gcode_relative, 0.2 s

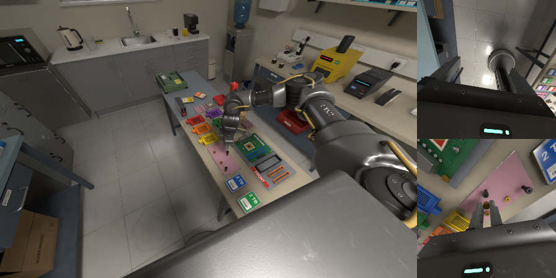R 509 -300 83, 0 0 -100, -91 42 0, 15. L 477 417 437, 0 0 -100, 0 -100 0, 110. Base. Camera 121 -29 705, 59 -25 -77, -39 -92 0

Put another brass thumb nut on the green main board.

T1 G91 G1 X-12.2 Y-33.9 Z4.3 A0.0 B-0.1 C17.5 S9.5
